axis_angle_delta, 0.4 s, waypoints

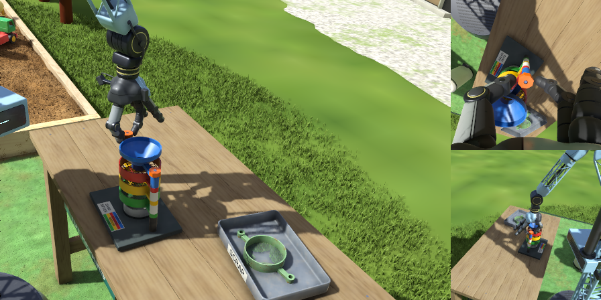R 306 451 985, 1 0 -100, -7 100 0, 36, tips 0 -31 175, 30 116 164, 0 28 178, -30 119 162. Base. Camera 1096 -392 1652, -41 75 -52, 83 54 12

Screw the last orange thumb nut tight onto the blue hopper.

position: 0.0 0.0 0.0; rotation: 0.00 0.00 1.00 28.1; gripper: 2.5; thumb: 0.0 0.6 0.0; index: 0.0 0.8 -0.7; middle: 0.0 -0.4 0.0; ring: 0.0 0.6 -0.5
base: 0.0 0.0 0.0
